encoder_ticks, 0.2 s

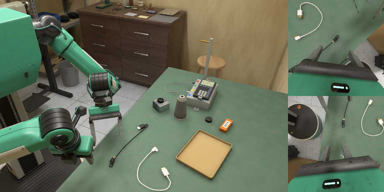R joints 76 24 -73 85 -89 89 -64, 625 -38 933, -12 30 -95, 85 52 6, 40. L joints 33 25 -32 118 -139 97 9, 572 116 880, 39 -31 -87, -64 -77 -1, 90. Torso joints 593. Camera 1063 -295 1501, -50 65 -57, 79 61 0
2918,2326,1222,3016,1039,3060,1325,40,2423,2334,1679,3390,467,3148,2148,90,593

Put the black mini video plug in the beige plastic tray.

2918,2326,1222,3016,1039,3060,1325,40,2424,2335,1679,3385,473,3145,2140,90,593
